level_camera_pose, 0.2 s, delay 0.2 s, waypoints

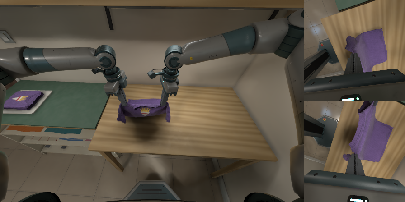R 60 460 394, -9 100 -2, -17 0 99, 3. L -148 460 396, 9 100 -1, 18 0 98, 3. Base. Head 0 48. Camera 693, 0 75 67, 100 0 0
R515615349491600498483500599003 L463615349509600499518500598003 B500500500 E500500

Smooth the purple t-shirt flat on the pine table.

R515615349491600498483500599005 L463615349508600498518500598003
